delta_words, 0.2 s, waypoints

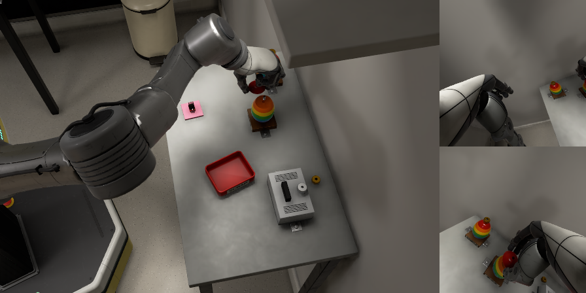R 74 834 647, 0 100 1, 96 0 28, 36, tips 14 25 134, 25 76 135, 7 77 135, -11 46 63. L -77 657 851, 0 100 0, -88 0 -48, 104, tips 9 10 133, 25 -112 135, 7 -113 135, -11 -113 131. Base. Camera 969, -1 87 50, 100 1 0

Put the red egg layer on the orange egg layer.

R right 16 down 6 near 9 cw 4 tipright 1 close 15t499505499i500498499m500497499r500500500 L right 0 B500500500
